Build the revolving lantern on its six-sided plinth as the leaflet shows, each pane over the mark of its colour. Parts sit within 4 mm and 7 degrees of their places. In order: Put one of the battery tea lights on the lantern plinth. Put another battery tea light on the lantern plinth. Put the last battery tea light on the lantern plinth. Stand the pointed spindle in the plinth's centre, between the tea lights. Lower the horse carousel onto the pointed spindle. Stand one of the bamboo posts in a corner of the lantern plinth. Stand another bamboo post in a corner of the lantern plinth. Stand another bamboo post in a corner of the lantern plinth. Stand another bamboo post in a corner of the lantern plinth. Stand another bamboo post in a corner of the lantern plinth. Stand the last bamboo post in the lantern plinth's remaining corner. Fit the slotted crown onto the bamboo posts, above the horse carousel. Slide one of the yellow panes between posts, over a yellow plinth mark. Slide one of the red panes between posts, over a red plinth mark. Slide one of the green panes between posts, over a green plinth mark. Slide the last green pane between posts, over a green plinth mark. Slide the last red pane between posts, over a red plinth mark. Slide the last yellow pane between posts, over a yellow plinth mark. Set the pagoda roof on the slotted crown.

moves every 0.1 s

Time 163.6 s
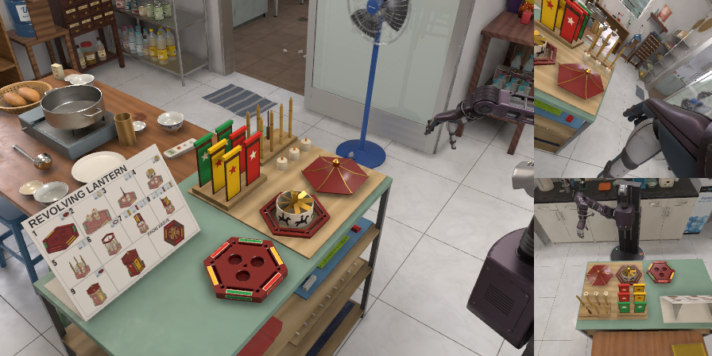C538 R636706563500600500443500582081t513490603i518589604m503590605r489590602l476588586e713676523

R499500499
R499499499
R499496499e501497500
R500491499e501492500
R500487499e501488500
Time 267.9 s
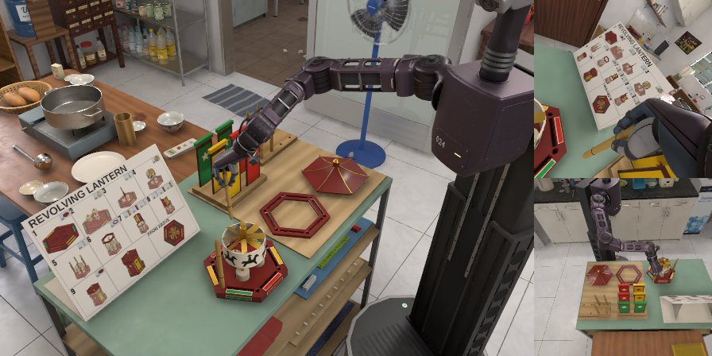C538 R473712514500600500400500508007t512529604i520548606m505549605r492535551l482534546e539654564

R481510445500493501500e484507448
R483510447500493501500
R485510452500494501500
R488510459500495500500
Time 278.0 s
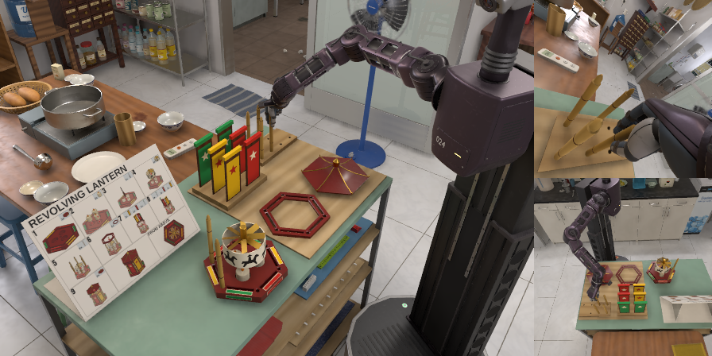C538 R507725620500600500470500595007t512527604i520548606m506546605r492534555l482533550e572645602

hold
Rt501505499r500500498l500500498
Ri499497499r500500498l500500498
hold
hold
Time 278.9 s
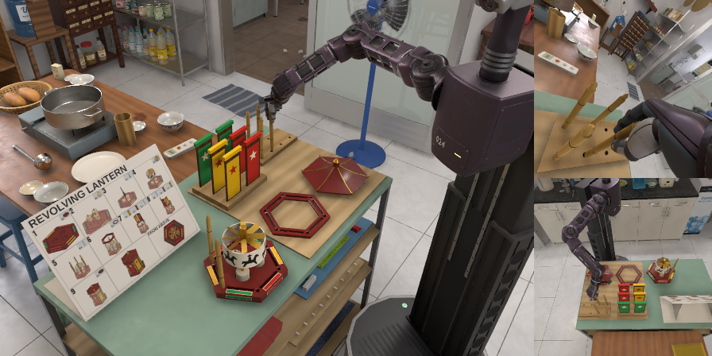C538 R507720620500600500469500595007t513529604i520549605m506548605r492534552l482533547e574644603

R501467489500494500500
R502465477500490500500
R503470462500486500500
R504480449500484500500
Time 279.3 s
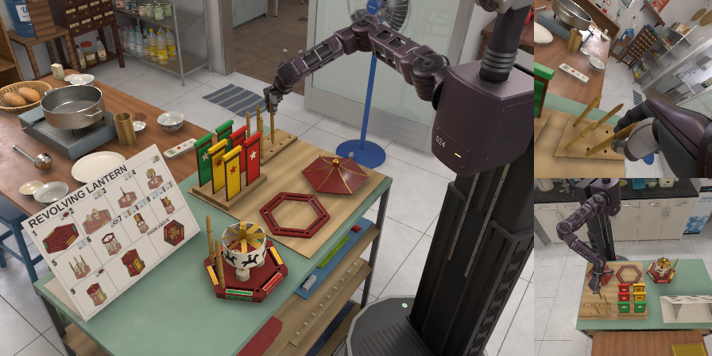C538 R508708609500600501455499589007t513529604i520549605m506548605r492534552l482533547e580639605

R505490441500482500500
R505497440500481500500
R505502439500479499500
R505504442499479499500
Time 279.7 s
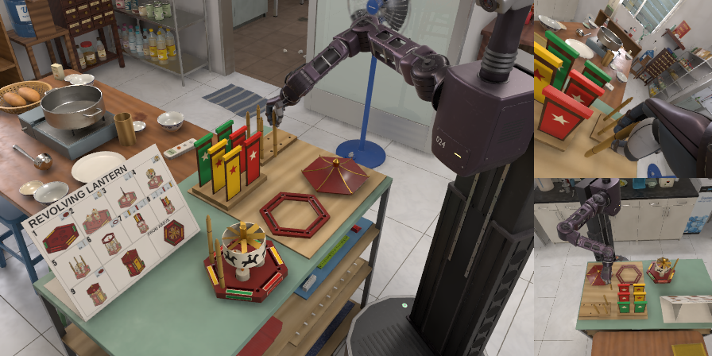C538 R510707586500600501433499574007t513529604i520549605m506548605r492534552l482533547e579639605

R505505445499479500500
R506505447499480500500
R506505447500479500500
R506505448500479500500
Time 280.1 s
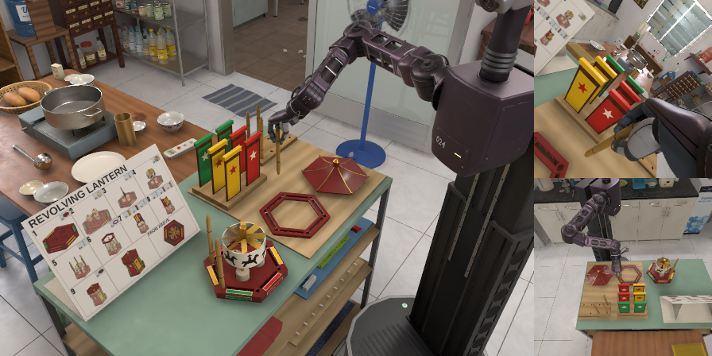C538 R512709564500600501414499552007t513529604i520549605m506548605r492534552l482533547e574642603

R506505449500479500500
R506505450499479500500
R505504451499479500500
R505504451500479499500
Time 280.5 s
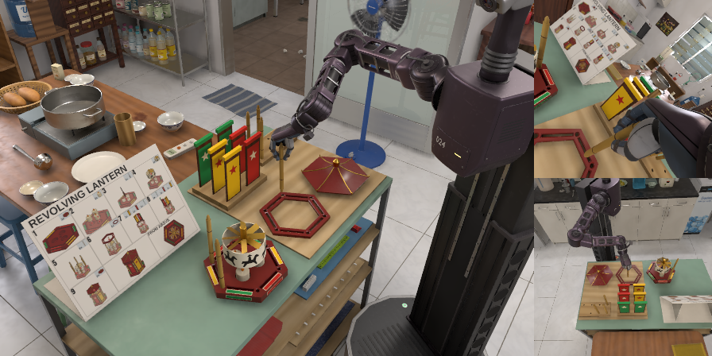C538 R514711545500600500403500525007t513529604i520549605m506548605r492534552l482533547e567647598

R504504451500479499500e479510484
R504504451500479500500
R503503451500479501500
R503504450500480500500
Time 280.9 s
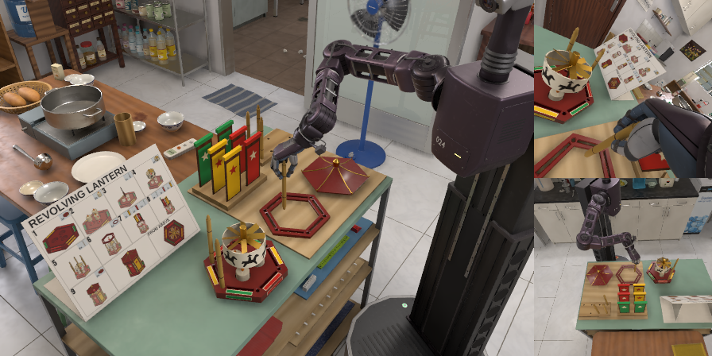C538 R515712525500600501400500496007t513529604i520549605m506548605r492534552l482533547e558652591

R501503450499480500500
R500503449499479500500
R498502449500479500500
R496502448500479500500e478507468
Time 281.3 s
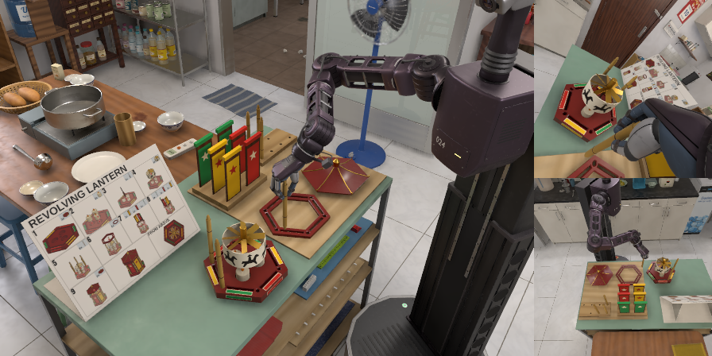C538 R515714505500600501405500467007t513529604i520549605m506548605r492534552l482533547e550658580

R493501446500479500500e478505466
R490501446500480500500e479504463
R485500444499480500500e480503460
R480499444499480500500e481500457
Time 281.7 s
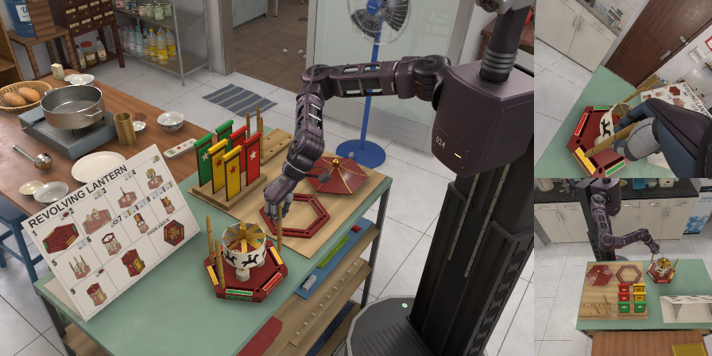C538 R509714483500600500419501442007t513529604i520549605m506548605r492534552l482533547e541659565

R476499445499480500500
R474501449500482501500
R474504456500485501500
R477508465500489500500
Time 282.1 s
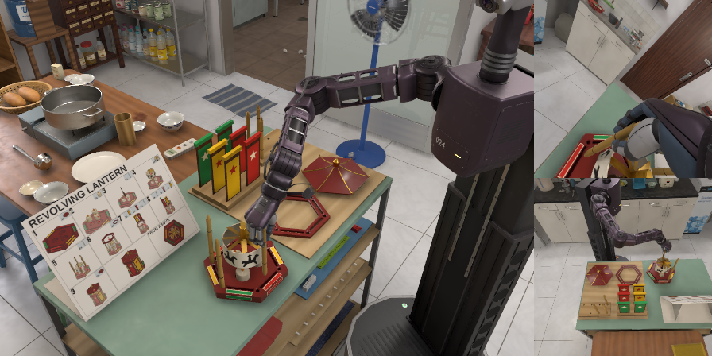C538 R499716463500600501435501424007t513529604i520549605m506548605r492534552l482533547e535659546

R484511478499492500500
R491513489499495501500
R497509497
R500503499
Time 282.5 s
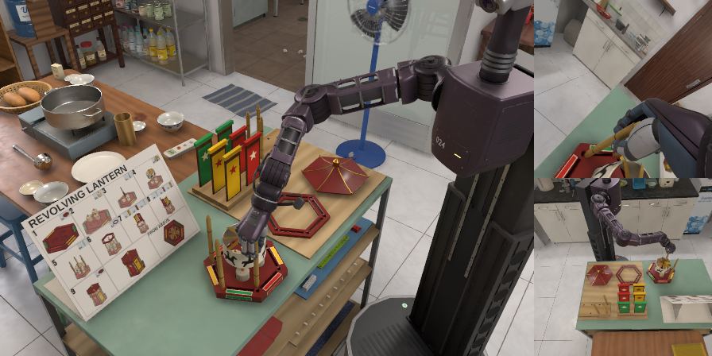C538 R495720459500600500439500420007t513529604i520549605m506548605r492534552l482533547e534661538

hold
hold
hold
hold
R502500501
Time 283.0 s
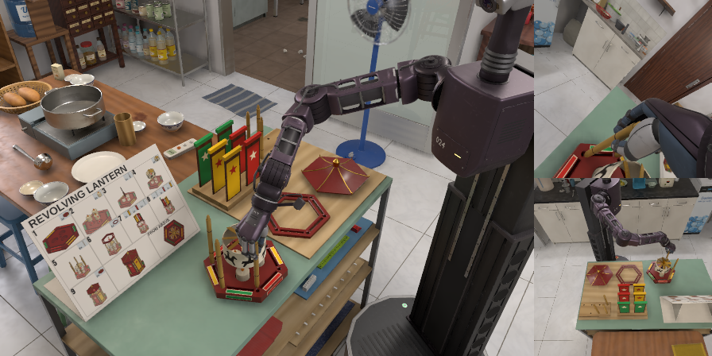C538 R495720459500600500439500421007t513529604i520549605m506548605r492534552l482533547e534661538

hold
hold
hold
Rt501503500i499496499r499501499l501499500
Ri499497499
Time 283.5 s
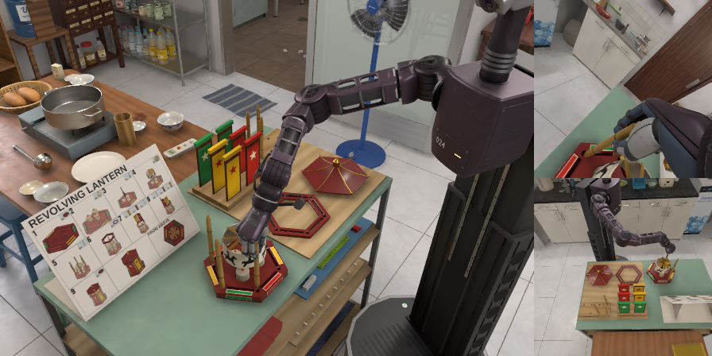C538 R495720459500600500439500421007t513529604i520549605m506548605r492534552l482533547e535661539

hold
Rt501504499i500498499
Rl501499500
hold
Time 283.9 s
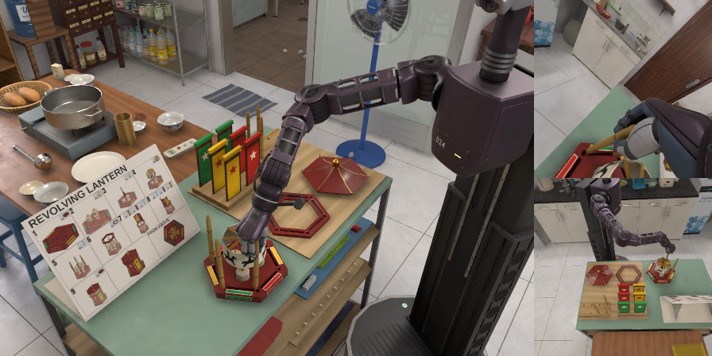C538 R495720459500600500439500421007t513529605i520549605m506548605r491534551l483532547e535661539

hold
hold
hold
R501500499501500499500
R501501498502500497500
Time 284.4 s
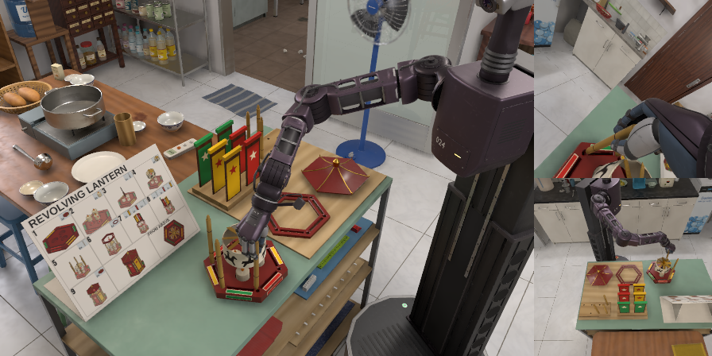C538 R495720459501600501439501421007t513529605i520549605m506548605r491535551l483531547e534661538

R501502497503500497500
R501503496
R500505497502500500500
R501505497503500500500
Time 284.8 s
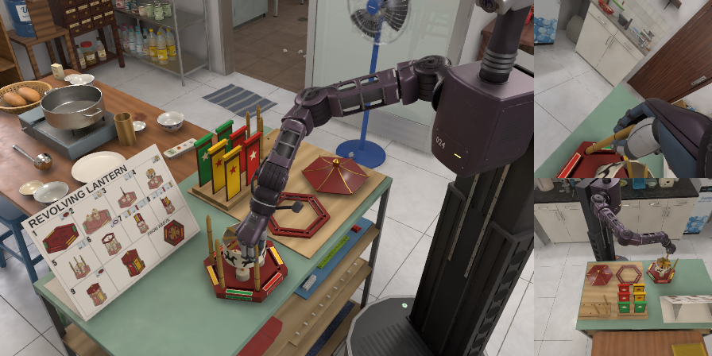C538 R495722458503600504439505421007t513529605i520549605m506548605r491535551l483531547e534662535

R501505498503500499500
R501505498503500499500
R501506499
R502506499
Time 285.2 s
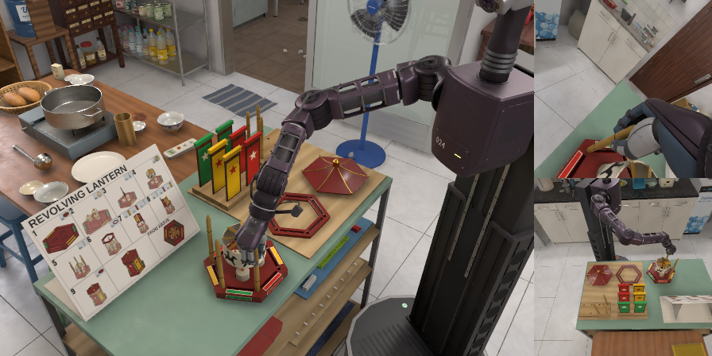C538 R495724458504600507439508421007t513529605i520549605m506548605r491535551l483531547e535662532

R501505500
hold
R501500500501500500500
hold
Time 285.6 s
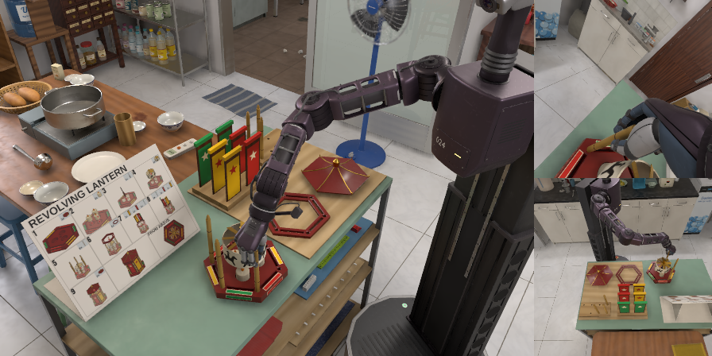C538 R495725458505600508439509421007t513529605i520549605m506548605r491535551l483531547e535663532

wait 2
R502500500t500501500i500499500
Rt500499500i500501500m500501500
R502498500t500497500i500503500m500503500
R501493499t500495500i500505500m500505500
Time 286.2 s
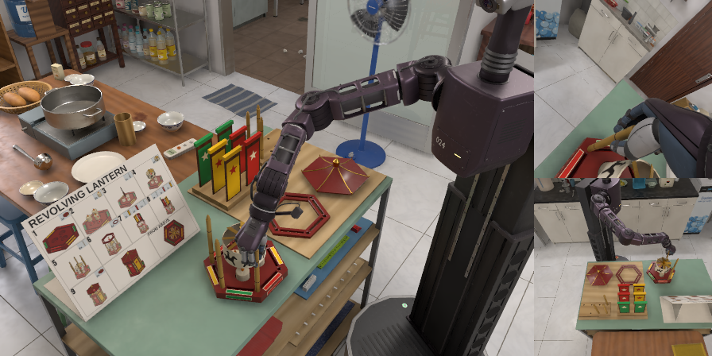C538 R495725458505600508440509421010t513527605i520551605m506549605r491535551l483531547e535663532

R501485499t500490500i500510500m500511500r500500502l500500501e497489502
R501475500t500492500
R501469500
R501469499r500500502l500501501
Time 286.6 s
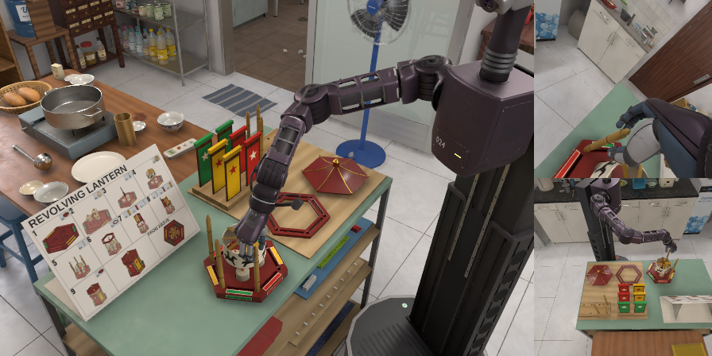C538 R495717458504600508439509421029t513518605i520560605m506559605r491534553l483531548e533658534

R501474500
R501481504
R500488510500502500500r500500501l500501501
R499492523500504500500
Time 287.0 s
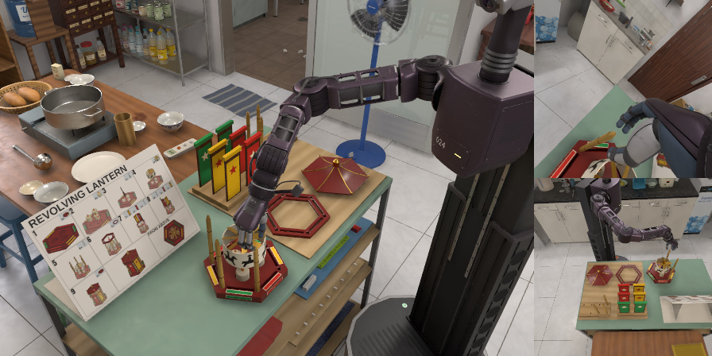C538 R495709460505600508439509421030t513518605i520561605m506560605r491534554l482532549e533654537

R497493536500507500500r500499501
R496493548499509500500l500500501
R496493554499511500500e508491547
R496494557500513501500
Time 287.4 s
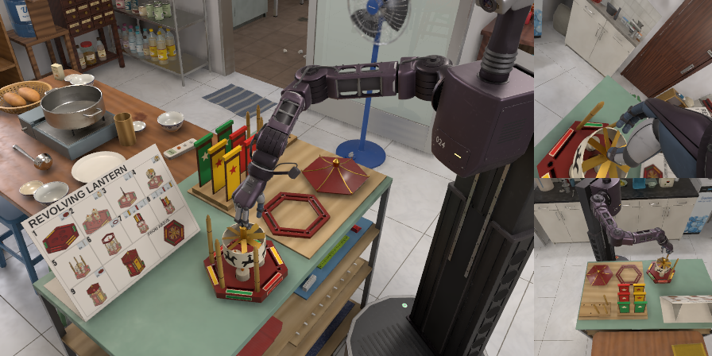C538 R493706478505600506430508429030t513518605i520561605m506560605r492534556l482533550e535652553

R495494557500514501500
R495495556500515500500
R495495556500515500500
R496495557500516500500
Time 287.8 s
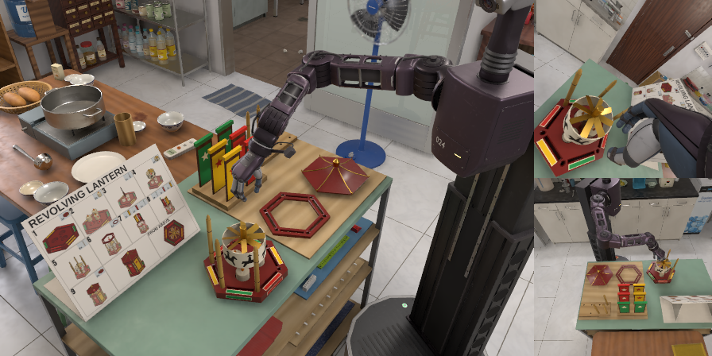C538 R491704501505600505417507445030t513518605i520561605m506560605r491534556l482533550e541650570

R496495558500516501500
R497495557500517501500
R497495557500517501500
R497496557500517501500
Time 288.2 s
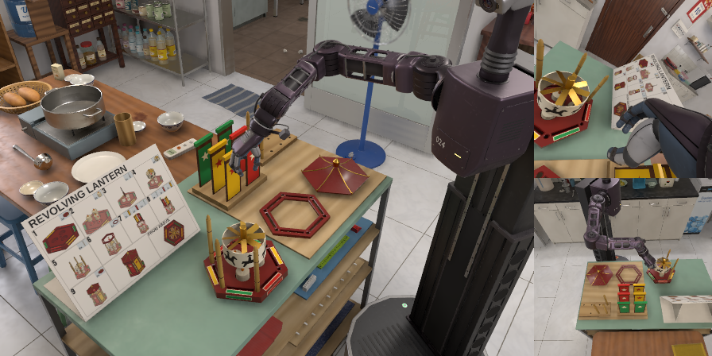C538 R489702524505600503406506466030t513518605i520561605m506560605r491534556l482533550e550648584

R497496557500518501500
R497495556500518501500
R498495558500518501500
R499496557500518501500
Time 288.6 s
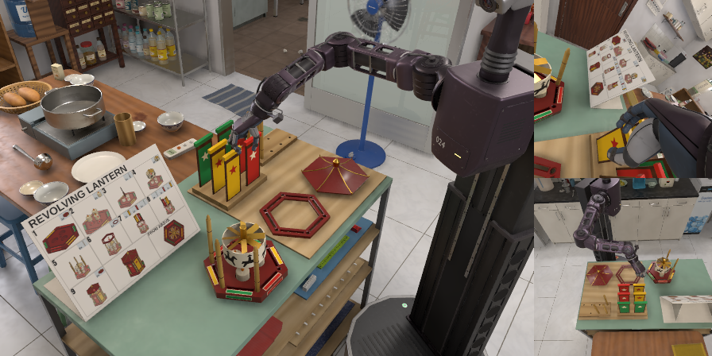C538 R487701547504600501401504490030t513518605i520561605m506560605r491534556l482533550e560646593

R500497557500518501500
R501498556500518501500
R503499556501517500500
R504500557501517501500
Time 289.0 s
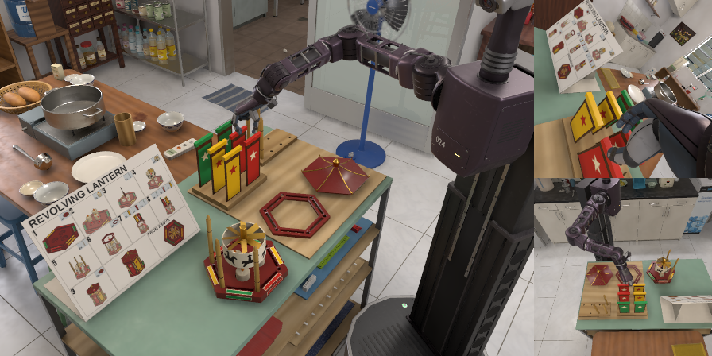C538 R488700571503600500401503515030t513518605i520561605m506560605r491534556l482533550e568643599

R505501557501516501500
R506503557501516501500
R507505557500516501500
R508507555500515501500
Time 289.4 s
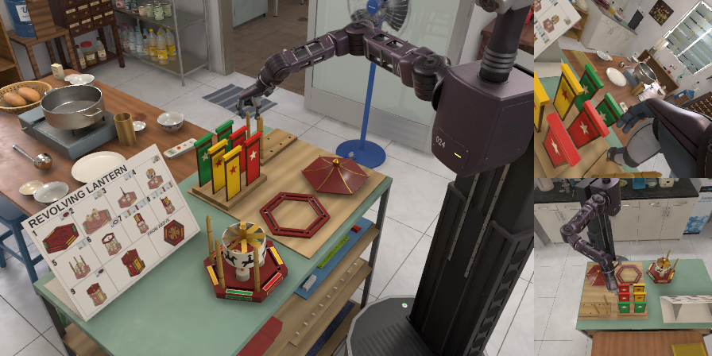C538 R490702594502600499407502536030t513518605i520561605m506560605r491534556l482533550e575641603

R509507555501514501500
R509508555501513501500
R509509552501512501500
R508510546501510501500
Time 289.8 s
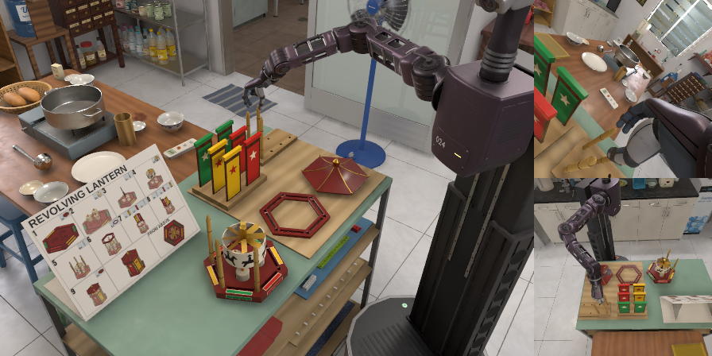C538 R493705616501600499415501553030t513518605i520561605m506560605r491534556l482533550e578640604

R507510538501508501500
R505509527501506500500
R504507517
R502504507
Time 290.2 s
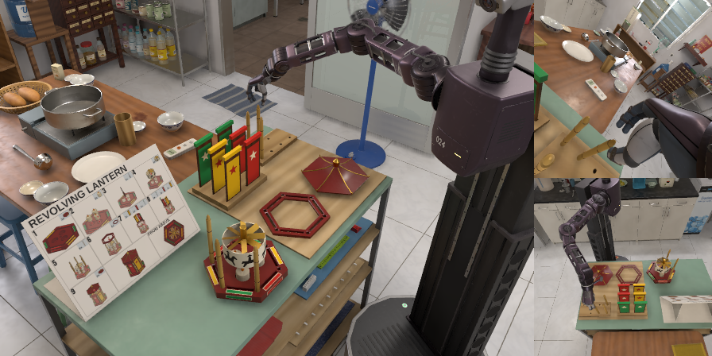C538 R495709629501600500420501560030t513518605i520561605m506560605r491534556l482533550e577641604

hold
R500499499500501501500
hold
hold
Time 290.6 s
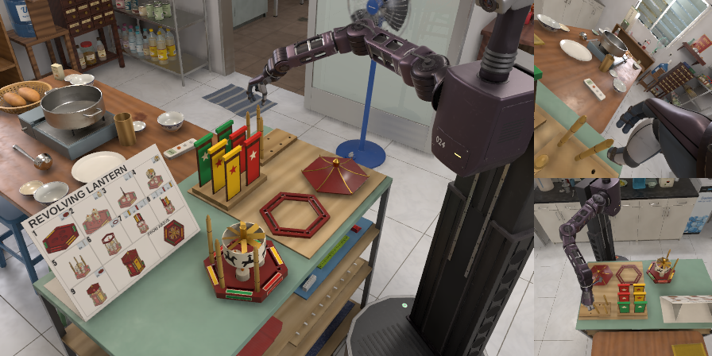C538 R495709630500600500421500561030t513518605i520561605m506560605r491534556l482533550e576641604

hold
hold
hold
R500499497
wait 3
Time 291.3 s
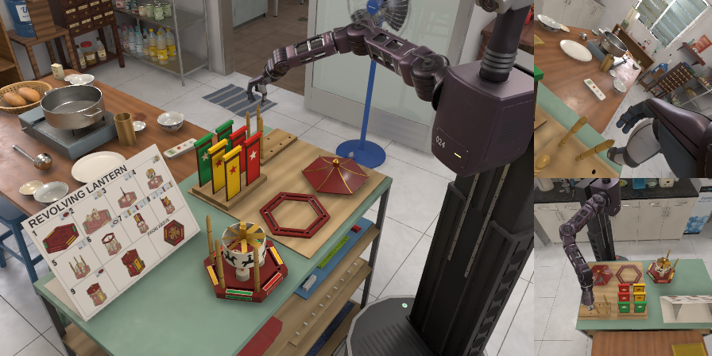C538 R495709630500600500420500561030t513518605i520561605m506560605r491534556l482533550e576641604

R501506498t500506500i499495500m500496501
R501513497
R501520497t500506500i500495500m500495500
R501524498500500499500t500505500i500495500m500494500
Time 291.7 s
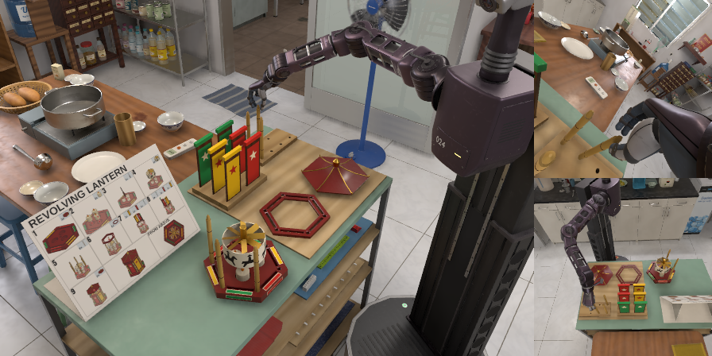C538 R495715629500600500420500561018t513524605i520555605m506555605r491534556l482533550e575643603

R501526498t500505500i500495500m500494500
R501525499t500506500i500494500m500494500
R501520499t500506500i500494500m500494500
R501513499t500506500i500494500m500494500
